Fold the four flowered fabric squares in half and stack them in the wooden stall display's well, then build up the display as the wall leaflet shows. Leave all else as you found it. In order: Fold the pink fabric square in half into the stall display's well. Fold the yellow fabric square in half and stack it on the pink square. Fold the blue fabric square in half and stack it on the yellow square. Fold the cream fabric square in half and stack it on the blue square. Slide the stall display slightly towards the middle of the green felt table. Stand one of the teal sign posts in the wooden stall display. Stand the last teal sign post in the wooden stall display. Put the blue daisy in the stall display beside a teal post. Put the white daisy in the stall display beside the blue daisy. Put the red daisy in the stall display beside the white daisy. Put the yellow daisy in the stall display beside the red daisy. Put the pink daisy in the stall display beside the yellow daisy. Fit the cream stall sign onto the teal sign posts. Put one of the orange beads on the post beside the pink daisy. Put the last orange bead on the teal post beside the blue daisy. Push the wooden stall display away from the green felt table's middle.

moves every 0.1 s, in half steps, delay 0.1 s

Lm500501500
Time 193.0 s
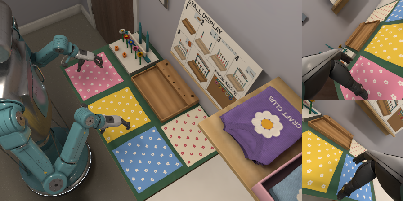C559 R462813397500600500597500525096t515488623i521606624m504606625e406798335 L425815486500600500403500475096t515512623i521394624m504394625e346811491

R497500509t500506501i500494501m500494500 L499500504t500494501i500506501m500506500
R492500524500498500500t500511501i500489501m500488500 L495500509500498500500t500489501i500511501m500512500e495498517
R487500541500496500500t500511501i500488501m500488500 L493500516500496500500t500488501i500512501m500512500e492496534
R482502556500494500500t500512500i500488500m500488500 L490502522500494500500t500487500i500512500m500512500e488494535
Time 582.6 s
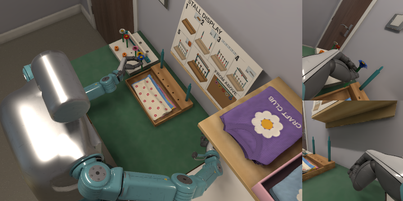C559 R568829398468567567565464567000t521544580i518547624m506544575e528762315 L491814495594519528528502404004t515463624i521444626m504445626e389811425

L556500439500518500500e521502494
L556500439502518500500e523500494
L557502441500518500500e525500493
L557504441500516500500e530500495
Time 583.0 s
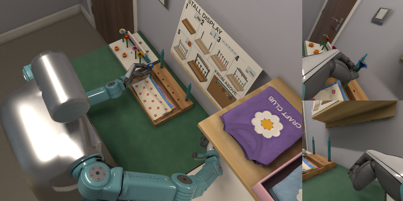C559 R568829398468567567565463567000t521544580i518547624m506544575e528762314 L503814482597519516515503401004t515463624i521444626m504445626e393811424

L559504441500516500500
L561504442502518502500
L561504444502518502500
L558506449500516500500
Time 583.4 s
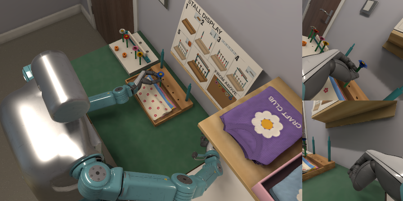C559 R568829398468567567565463567000t521544580i518547624m506544575e528762315 L517815468598520502502504400004t515463624i521444626m504445626e400811422

L555504454500514500500e537496502
L550504461500512500500e534494510
L547508465500510500500e533492514
L542510472500506500500e531492517
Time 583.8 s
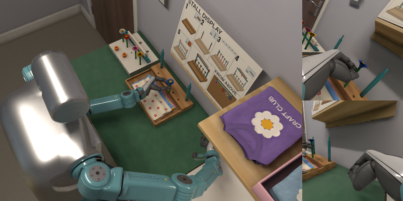C559 R568829398468567567565463567000t521544580i518547624m506544575e528762314 L528816458598519493492504400004t515463624i521444626m504445626e408810422

L539512477500504502500e532492519
L533512482e529492517
L528510487500502500500e527492514
L523508490500502500500e520492511
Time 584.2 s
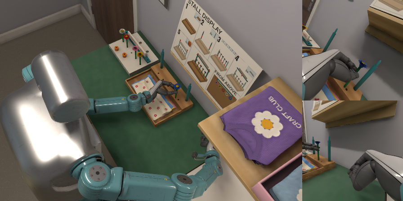C559 R568829398468567567565463567000t521544580i518547624m506544575e528762315 L536818453598520491490504401004t515463624i521444626m504445626e415808425

L517506493e516494511
L511504496e510496510
Le503498506
hold
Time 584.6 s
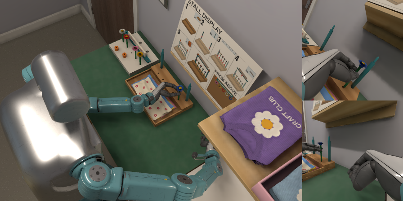C559 R568829398468567567565464567000t521544580i518547624m506544575e528762314 L539819452597520490489504401004t515463624i521444626m504445626e418807427

hold
hold
L498502502
L499504504
L499506504
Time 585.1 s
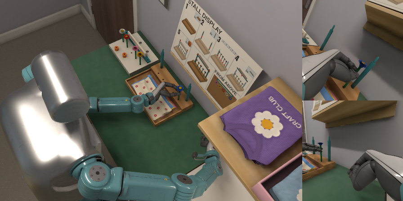C559 R568829398468567567565463567000t521544580i518547624m506544575e528762315 L539819452597520490489504401004t515463624i521444626m504445626e418807428

hold
L500504502
L500508500
L500510500
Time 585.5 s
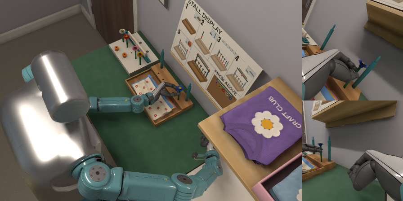C559 R568829398468567567565463567000t521544580i518547624m506544575e528762315 L539821453597520490489504401004t515463624i521444626m504445626e418807428

L500510500
L500508500
L500508500
L500508500
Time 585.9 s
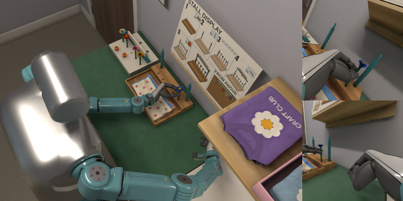C559 R568829398468567567565463567000t521544580i518547624m506544575e528762315 L539822453597520490489504401004t516463624i521444626m504445626e419807428

L500508500
L500508500
L500508500
L500508500
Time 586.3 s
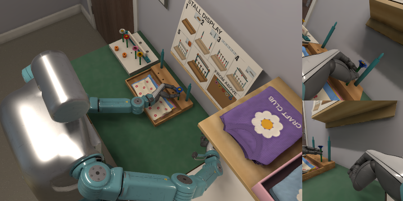C559 R568829398468567567565463567000t521544580i518547624m506544575e528762315 L539824453597520490489504401004t516463624i521444626m504445626e419807428

L500508500
L500506500
L500504498
L500504500t500494498
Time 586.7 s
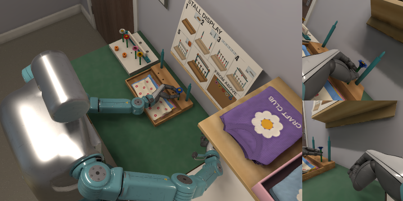C559 R568829398468567567565463567000t521544580i518547624m506544575e528762315 L539826453597520490489504401004t516463624i521444626m504445626e419807428

L500506500
hold
L500502500
hold
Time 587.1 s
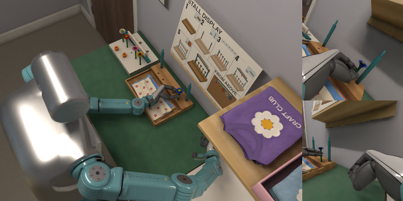C559 R568829398468567567565463567000t521544580i518547624m506544575e528762315 L539827452597520490489504401004t515463624i521444626m504445626e420806428

hold
L500502500
hold
L500504500
L500504500
L500504500e502500487
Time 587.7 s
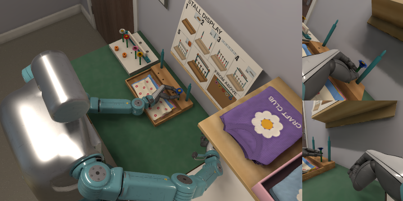C559 R568829398468567567565463567000t521544580i518547624m506544575e528762315 L539827452597520490489504401004t515463624i521444626m504445626e420806428

L500504500e503502471
L500506498e502502467
L498508500e502502475
Le501500486
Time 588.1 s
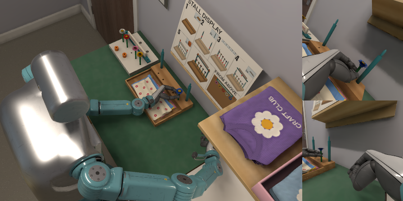C559 R567829398468567567565463567000t521544580i518547624m506544575e528762315 L539828452597520490489504401004t516463624i521444626m504445626e420807424

L500500500e500500502
hold
hold
hold
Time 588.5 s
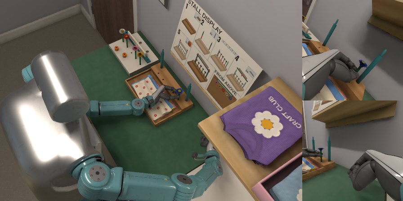C559 R568829398468567567565463567000t521544580i518547624m506544575e528762315 L539828453597520490489504401003t516463624i521444626m504445626e420807423

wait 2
Lt499495499i500504499m500502499
Lt500498500i500501500m500501500
Lt500501500i500499500m500499500
hold
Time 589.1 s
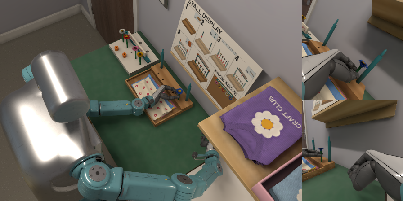C559 R568829398468567567565463567000t521544580i518547624m506544575e528762315 L539828452597520490489504401004t516464625i521444626m504445626e420807423

Lt500502500i500498500m500498500
Lt500502500i500497500m500497500
Lt500505500i500495500m500494500
Lt499504500m500494500
hold
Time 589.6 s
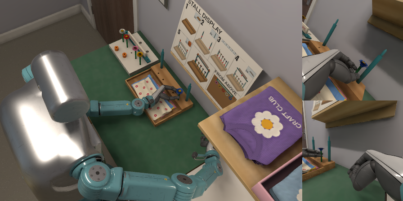C559 R568829398468567567565463567000t521544580i518547624m506544575e528762315 L539828452597520490489504401013t516467625i521439626m504440626e420807423

hold
hold
hold
hold
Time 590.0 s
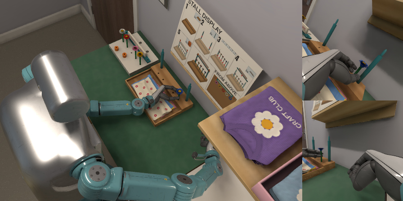C559 R568829398468567567565463567000t521544580i518547624m506544575e528762315 L539828452597520490489504401017t516469625i521437626m504437626e420807423

L494498499
L488498500e485506507
L478498500e474508515
L470496501e465508520
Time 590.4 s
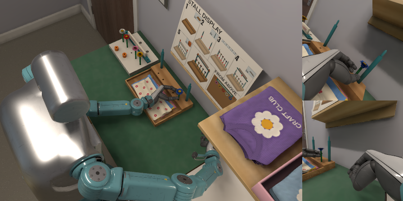C559 R568829398468567567565463567000t521544580i518547624m506544575e528762315 L537827452597520490489504401017t516469625i521437626m504437626e419807423

L465494506e461508523
L461494511500498500500e460508517
L459494520500494498500e461508507
L454494528500488498500e462508501
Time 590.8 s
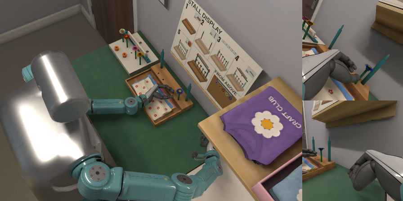C559 R568829398468567567565463567000t521544580i518547624m506544575e528762315 L530826454598520491490504401017t516469625i521437626m504437626e411809427

L450494537500486498500
R500500500 L445494546500484500500
L441494555500484500500
L440494561498484500500
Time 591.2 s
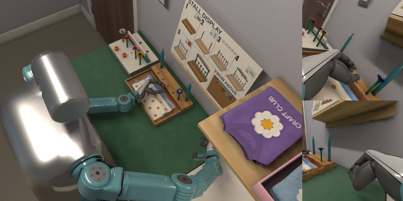C559 R568829398468567567565463567000t521544580i518547624m506544575e528762314 L520825461598519499499504400017t516469625i521437626m504437626e403810427

L441494565498482498500
L441494567500482498500e464498515
L443498567500482498500e467496518
L445500567500482500500
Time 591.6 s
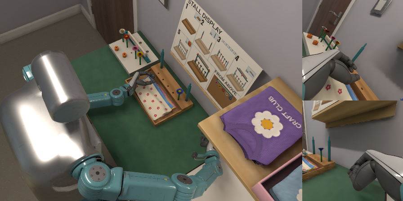C559 R568829398468567567565463567000t521544580i518547624m506544575e528762314 L506824477597519513513503401017t516469625i521437626m504437626e394811429

L447498566500484500500
L446500564500488500500
L447500566498488500500e478498502
L449500566498488498500e488502488
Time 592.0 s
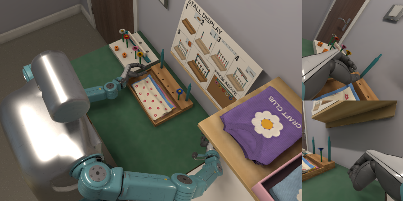C559 R568829398468567567565463567000t521544580i518547624m506544575e528762315 L496824490596519522522502402017t516469625i521437626m504437626e388810433

L449502566500486498500
L447502566500486500500
L447500568500488500500e491498504
L447500568500488500500e501500494
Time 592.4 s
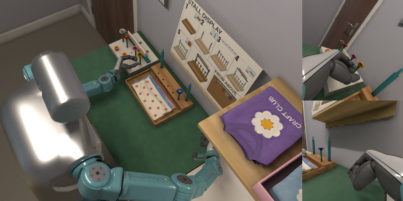C559 R568829398468567567565463567000t521544580i518547624m506544575e528762314 L483824506593519531532501405017t516469625i521437626m504437626e385809432

L449502568500488500500
L451502568498486500500e503500508
L451502570498486500500e510500508
L453502567500488500500
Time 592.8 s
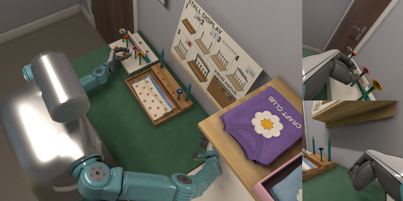C559 R567830398468567567565464567000t521544580i518547624m506544575e528762315 L472824521590519539540500408017t516469625i521437626m504437626e385809433

L455500567500488500500e515498514
L459502564500488500500e517500515
L462504562500490500500e523500514
L464504561500492500500e524498518
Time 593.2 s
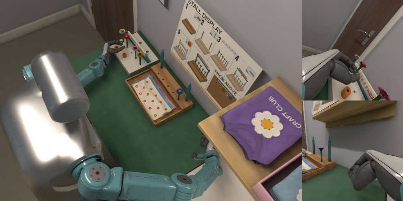C559 R567830398468567567565464567000t521544580i518547624m506544575e528762315 L463825535587519546547501412017t515469625i521437626m504437626e387809436

L470508558498492500500e526496522
L477512555e536496520
L488512545500496500500e542496517
L500512535
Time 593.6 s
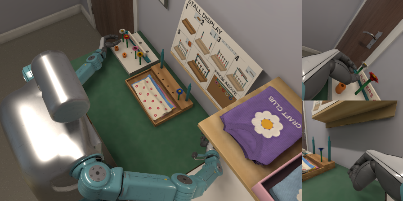C559 R567829398468567567565463567000t521544580i518547624m506544575e528762314 L457826546585519549550500414017t515469625i521437626m504437626e393808440

L513508526500498500500
L522506522
L524506518
L521504515
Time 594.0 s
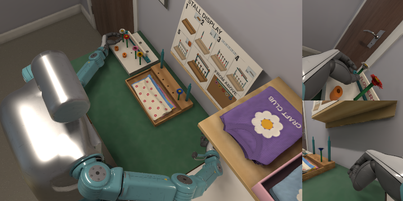C559 R568829398468567567565463567000t521544580i518547624m506544575e528762314 L460828553584518550551500414017t515469625i521437626m504437626e403807443

L516504509
L511502506
L507504503
hold
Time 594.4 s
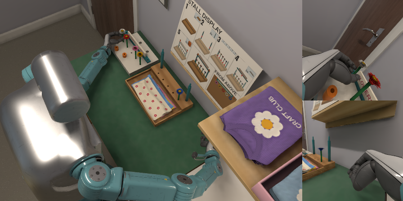C559 R568829398468567567565463567000t521544580i518547624m506544575e528762314 L463829555584519551551500414017t515469625i521437626m504437626e411805444

L500500500
hold
hold
Lt500496500i500504500m500503500
L498500500t500493500i500506500m500506500
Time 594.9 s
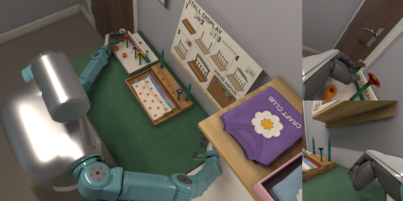C559 R568829398468567567565463567000t521544580i518547624m506544575e528762314 L463829555584519551552500414017t515469625i521437626m504437626e411805444

Li500507500
Lt500494499i500507499m500506499
Lm500506499
Lt500499499i500501499m500506499
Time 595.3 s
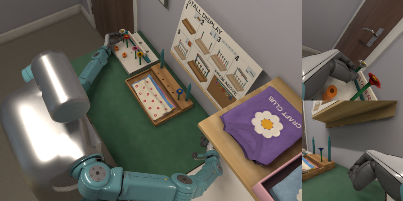C559 R567829398468567567565463567000t521544580i518547624m506544575e528762314 L463829555584519551552500414006t516464625i521443626m504443626e411805444

Lt500495499i500504499m500500499
Lt500490497i500505498m500500499
hold
Lm500502499
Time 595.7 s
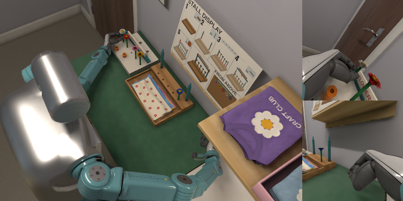C559 R568829398468567567565463567000t521544580i518547624m506544575e528762314 L463829555584519551552500414004t515464625i521445626m504444625e411805444

Lt501492498i500506498
hold
hold
L498492500
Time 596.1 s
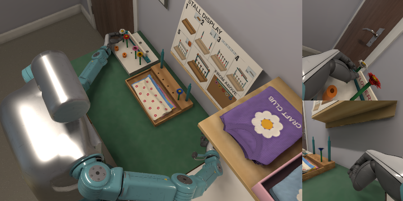C559 R568829398468567567565463567000t521544580i518547624m506544575e528762314 L463829555584519551552500414004t515463625i522445626m504444625e411805444

L498484500
L498476500500498500500
L498470500
L498462498
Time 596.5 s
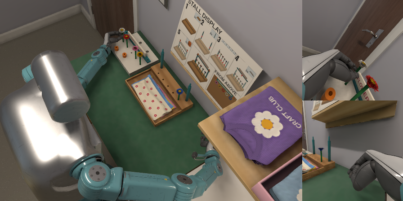C559 R567829398468567567565463567000t521544580i518547624m506544575e528762314 L462826555584519551552500415004t516463625i522445626m504444625e405806446

L493458495
L483462483
L474468468
L480480455500502500500
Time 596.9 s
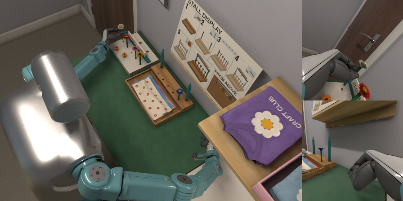C559 R568829398468567567565463567000t521544580i518547624m506544575e528762314 L461818553584519552553500415004t516463625i522445626m504444625e393805449

L495488448
L516494442500504500500
L530496438502506500500e496510464
L539498432502506500500
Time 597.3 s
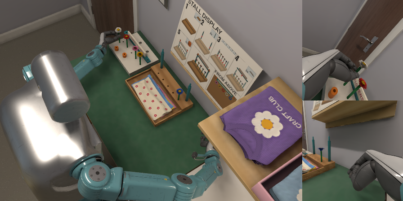C559 R567829398468567567565463567000t521544580i518547624m506544575e528762314 L459815543584519550551500414004t516463625i522445626m504444625e386807442

L544498425500506500500
L547498423500506500500
L551498420e521512447
L549500420500504500500
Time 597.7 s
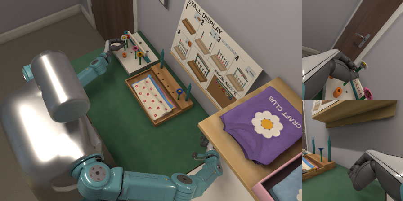C559 R568829398468567567565463567000t521544580i518547624m506544575e528762315 L468815527586519547548500412004t516463625i522445626m504444625e388810433

L547500423500508500500
L548500428500512500500
L549498434502516500500e496500487
L552498436502520500500e485500509
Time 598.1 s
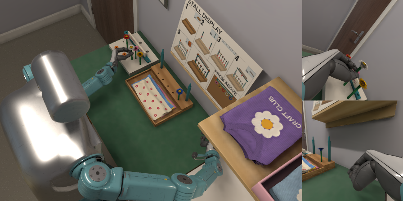C559 R567829398468567567565463567000t521544580i518547624m506544575e528762315 L479814511588519542543500410004t516463625i522445626m504444625e392811422

L552500440500520500500e492500510
L557502441500520500500e507500503
L559500443500520500500
L559500443500520500500
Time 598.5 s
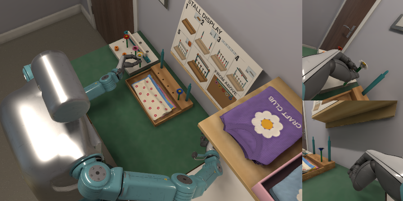C559 R568829398468567567565463567000t521544580i518547624m506544575e528762314 L490814497593519530530501405004t516463625i522445626m504444625e391811423

L559500443500518500500e518500507
L561502440500516500500e519500515
L561502442500514500500e526500508
L560502447500514500500e534498496
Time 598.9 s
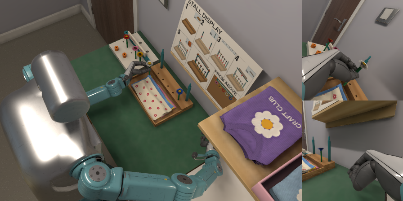C559 R567829398468567567565463567000t521544580i518547624m506544575e528762315 L503814484596519518518501402004t516463625i522445626m504444625e395811424

L558504449500514502500e535498492
L555504454500512500500e533498494
L551504458500510500500e534498496
L547506465502510500500
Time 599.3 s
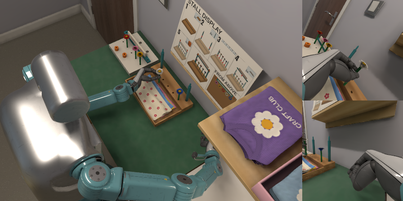C559 R567829398468567567565464567000t521544580i518547624m506544575e528762315 L515815473598519509509501400004t516463625i522445626m504444625e402811422

L543506470500510500500
L538506475500508500500e524494512
L535506480500506500500e522494522
L532510486500506500500t502491497e522494519
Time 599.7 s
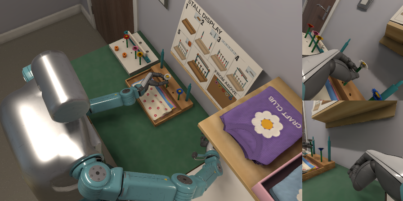C559 R568829398468567567565463567000t521544580i518547624m506544575e528762314 L525816466598519503502502400004t516463625i522445626m504444625e409810422

L528512487e521494515
L525510490e519494515
L519508495500502502500e517494515
L515508495e512496508
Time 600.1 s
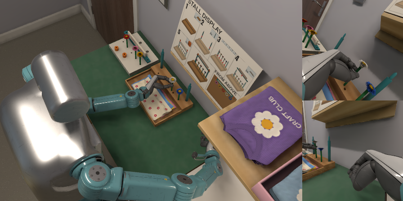C559 R568829398468567567565463567000t521544580i518547624m506544575e528762315 L531818463598519500500502400004t516463625i522445626m504444625e413809426

L511506496
hold
hold
hold
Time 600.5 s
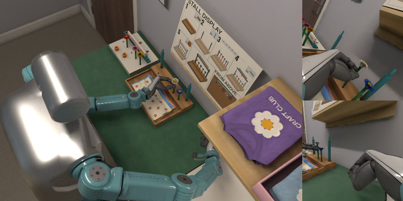C559 R568829398468567567565463567000t521544580i518547624m506544575e528762314 L533820463598520499499502400004t516463625i522445626m504444625e416808427

hold
L498504498
L497506494
L497506496
L500506498
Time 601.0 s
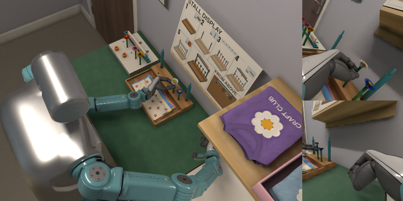C559 R568829398468567567565463567000t521544580i518547624m506544575e528762314 L533820462598520499499502400004t516463625i522445626m504444625e415808426

L500508500
L500508500
L500510500
L500510500
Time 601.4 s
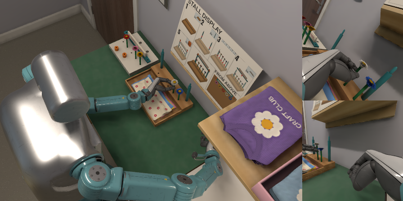C559 R568829398468567567565463567000t521544580i518547624m506544575e528762314 L533822462598520499499502400004t516463625i522445626m504444625e415808426

L500508500
L500508500
L500510500
L500510500
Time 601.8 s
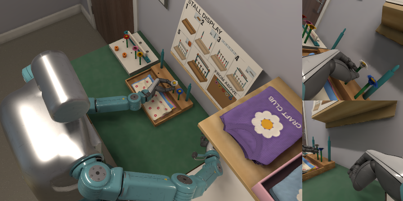C559 R568829398468567567565463567000t521544580i518547624m506544575e528762314 L533823462598520499499502400004t516463625i522445626m504444625e416808426

L500508500
L500508500
L500510500
L500510500
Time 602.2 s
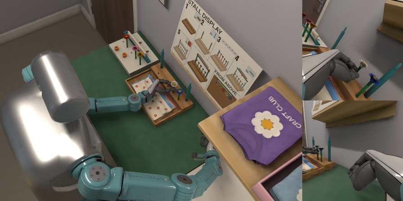C559 R568829398468567567565463567000t521544580i518547624m506544575e528762314 L533825462598520499499502400004t516463625i522445626m504444625e416808426

L500510500
L500508500
L500506500
L500506500
